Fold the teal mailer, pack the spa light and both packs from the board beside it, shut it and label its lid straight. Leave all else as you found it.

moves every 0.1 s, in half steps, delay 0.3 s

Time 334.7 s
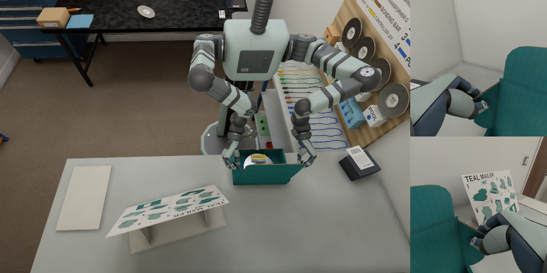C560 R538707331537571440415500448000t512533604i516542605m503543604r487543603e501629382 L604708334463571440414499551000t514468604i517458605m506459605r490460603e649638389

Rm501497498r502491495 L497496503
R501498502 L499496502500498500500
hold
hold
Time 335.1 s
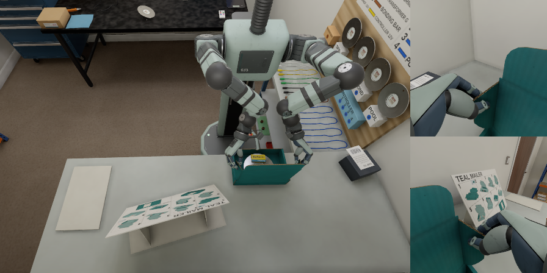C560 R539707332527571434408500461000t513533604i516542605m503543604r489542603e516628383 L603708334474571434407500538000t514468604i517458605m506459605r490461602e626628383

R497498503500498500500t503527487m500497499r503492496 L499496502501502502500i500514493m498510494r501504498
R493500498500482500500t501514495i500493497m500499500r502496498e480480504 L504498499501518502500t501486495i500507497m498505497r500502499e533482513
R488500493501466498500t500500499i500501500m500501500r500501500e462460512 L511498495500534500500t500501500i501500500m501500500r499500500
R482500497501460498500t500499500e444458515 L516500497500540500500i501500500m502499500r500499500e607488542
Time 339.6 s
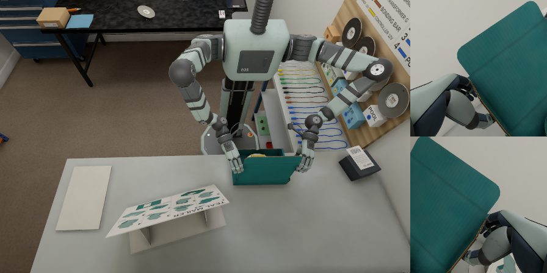C560 R541709334536580452510445417045t510510604i517568605m504567605r490568602e486627385 L601710336464579451509555583045t510489604i516431605m503433605r489432602e666640402

R499536532487492498500i501499501e465602500 L497536532488508502500i501502500
R498538528489494497500t504500500e450602515 L498538528490504501500t504501500
R497540524491498497500t504499500i501499500e449596524 L499540523492502500500
R495536518493502498500t503499500i500500499e463578524 L498538520494500502500i499502499e495554504
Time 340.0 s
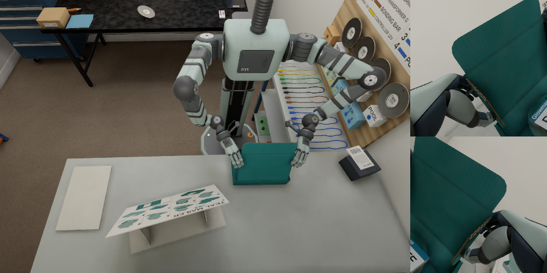C560 R542715341541575448515439422043t512512605i517568605m504567605r490568602e486645381 L600715343459575448514562577043t512488605i518432606m503433605r489432602e667651402

R498528513496502499500e481554519 L498532513496500501500t503502500e501546510
R500518508t501499500e493530511 L500522508498500501500
hold
Lt502501500i499503500
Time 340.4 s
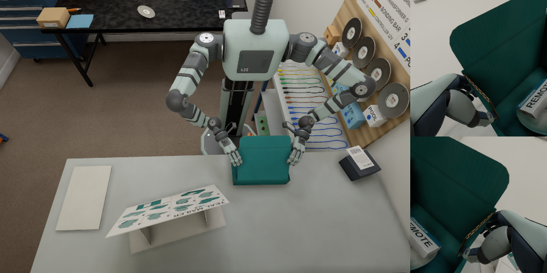C560 R542723346543570444516433428043t515512605i518567606m504567605r490568602e476664385 L599724348457570443515568572043t513488605i519431606m503433605r489432602e666663402

Rt501499500
R499498502500498500500 L503500503502500499500t501503500i500501501m500498501r500498500
R497498503500492500500t500499500 L517488501510496497500t501507500i500497501m500494501r500494500
R495496504502486499500e480476504 L530476497520494496500t501512499i500492500m500490500r500491500
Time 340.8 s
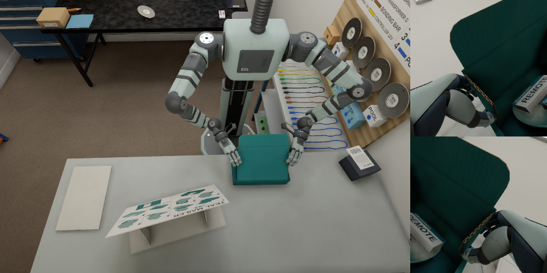C560 R542726347543570443515432428044t514511604i518568605m504567605r490568602e475668386 L599727349456569443515569571045t514489605i518431605m503432605r489432602e666666403

R494496508504482501500e467468510 L525468492528494496500t501516499i500489500m500489500r500489500
R492494509507480502500t501500500m499500500e473460508 L511468488536494493500t499512499i500488499m500489499r500489500
R492494507504480501500 L499472482543494491500t498509500i500489500m500489500r500489500
R494498506504484501500 L495476476549496489500t498506499m500490499r500490500
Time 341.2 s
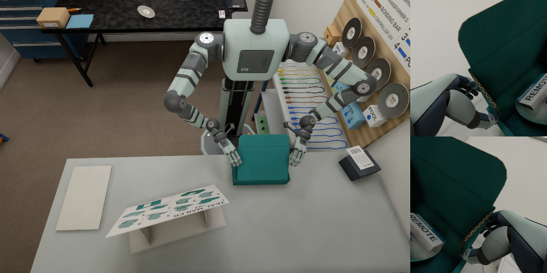C560 R541726347546570446520432429045t513511604i518569605m504567605r490568602e473665387 L603725348459574447515563577054t514495605i518428606m503427606r489427602e670659406

R495500504502490501500t500501500i500497500 L494478473552498486500i500495499m500494500
Ri500495501m501500500 L494482468555500483500i500497499m500497500
L481488466559502482500
Rt499500500i499494500 L462496466561502479500
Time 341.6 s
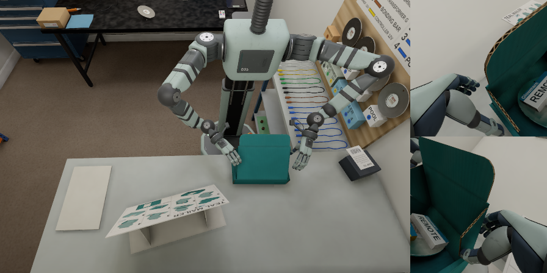C560 R540725348552572455530435430046t514510604i518570605m503568605r490568602e469658388 L604719345465589471515535592080t513509604i518414605m503413605r489413602e668637406

Ri499493500 L437502465560502477500
Rm500499500 L415506463560500477500
Ri500494500 L404506467556500479500t505499501
L408510474549500481500
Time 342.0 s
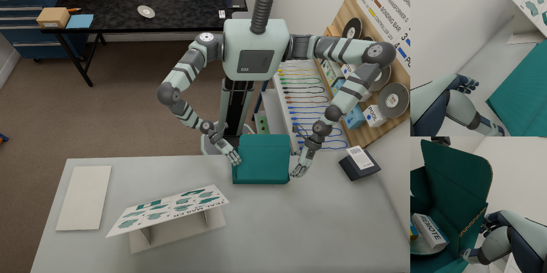C560 R540725348553573456532435430046t513511604i518571606m504568605r490568602e469657388 L600717339478597513518491598080t512510603i518411604m503410605r489410602e648619396

Rt501501500i501494499 L420512478540500486500e360574468
L443514486528500489500
L461520495519500492500
L483540507510500497500
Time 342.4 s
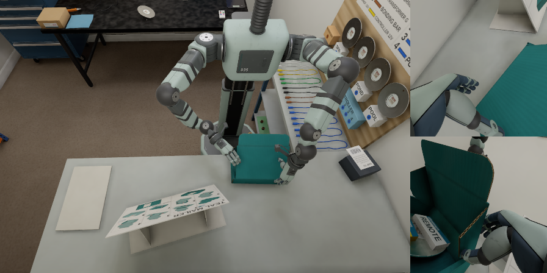C560 R540725348553573457532435430045t512510604i517568606m504567605r490568602e469657388 L584719333492587549514453587080t512511603i518411604m503410605r489410602e616625383

L499554517
L504542520
L503522518
L502508512
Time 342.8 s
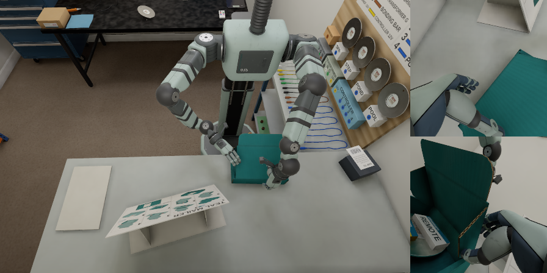C560 R540725348553573457531435430044t513511604i518568605m504567605r490568602e469657388 L572725331498576565510435575080t513510603i518411604m503410605r489410602e599639381

hold
hold
Ri499498500
Ri499499500 Lt500499500
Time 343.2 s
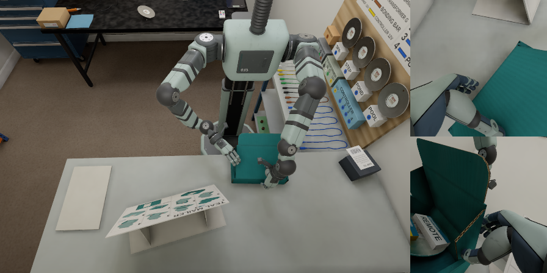C560 R540725348553573457532436430043t513511604i518565605m504567605r490568602e469657388 L572731333498576565510435575080t513511603i518411604m503410605r489410602e600641380

R503498503
R506498505i500500499
Ri500501500
R503498503
Ri500501500
Ri500501500
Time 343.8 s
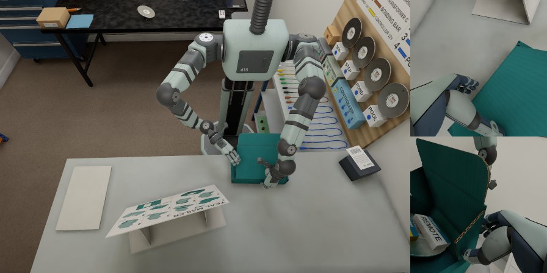C560 R540725348553573457532435430042t512511604i517565605m504567605r490568602e469657388 L572731333498576566510435575080t512511603i518411604m503410605r489410602e600641380

Rt501500500 Lt501498500
Ri501501500
Lt501497501
Lt501495501
Lt501494502
Lt501493502
hold
Lt501494501
Lt501496501
Lt501497500
hold
Rt502501500 Lt501497500
Rt502501501
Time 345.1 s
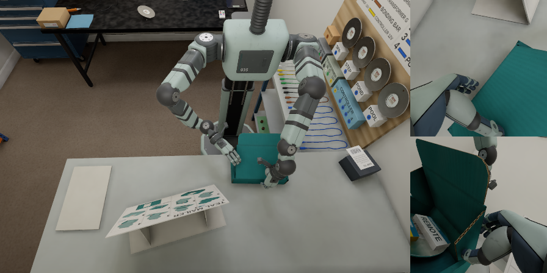C560 R540725348553573457532435430044t512511604i518567605m504567605r490568602e469657388 L572731334498575566510435575080t513509603i518411604m503410605r489410602e600641380

Lt501497501
Lt501497501
hold
Rt502501500
hold
hold
Rt502501499
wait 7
Rt502502500
hold
hold
hold
hold
hold
Rt502502501
hold
hold
hold
R486488510514496506500
R469476522529492514500 L502500506498502501500
R463462543534486521500t500500499 L500500508
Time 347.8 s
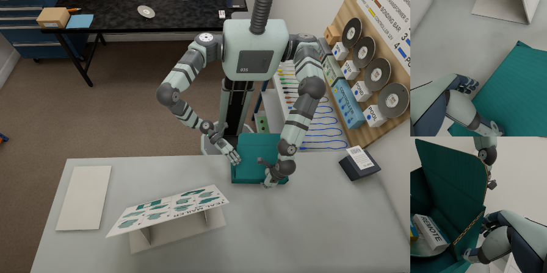C560 R540725348553573457532435430044t513511605i518567605m504567605r490568602e469657388 L572731334498575566510435575080t513509603i518411604m503410605r489410602e600641380

R466452565533478525500t499499499 L499500509498502501500
R471440584528470531500 L499500509498502501500
R478432592525460534500t499499500 L500500508498504501500
R491430574521456533500t499499500
